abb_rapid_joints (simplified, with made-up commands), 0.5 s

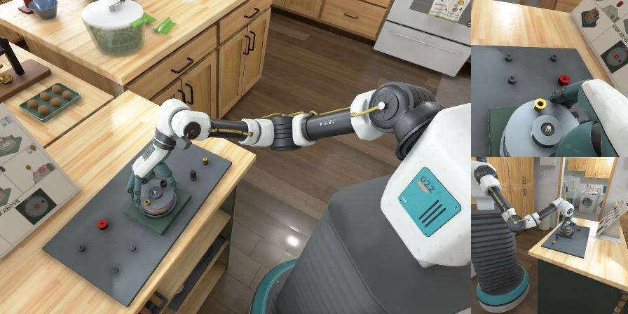R joints 22 37 97 58 -79 5, 527 -337 73, -5 35 -94, 99 16 0, 84, tips 15 -2 125, 24 101 126, 6 94 125, -10 42 56, -22 41 51. Torso joints 365. Camera 505 149 798, -24 -59 -77, -95 31 6
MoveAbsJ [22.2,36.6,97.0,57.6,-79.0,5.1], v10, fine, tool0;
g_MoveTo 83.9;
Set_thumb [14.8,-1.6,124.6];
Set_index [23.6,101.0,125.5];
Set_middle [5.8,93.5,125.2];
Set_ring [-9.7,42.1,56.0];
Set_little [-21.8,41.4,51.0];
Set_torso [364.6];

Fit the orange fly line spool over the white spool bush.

MoveAbsJ [21.9,36.4,96.6,57.5,-78.5,4.5], v20, fine, tool0;
g_MoveTo 69.2;
Set_thumb [15.3,18.6,125.5];
Set_index [22.8,92.0,127.5];
Set_middle [6.0,80.9,124.3];
Set_ring [-9.8,41.6,56.2];
Set_little [-21.3,41.0,51.8];
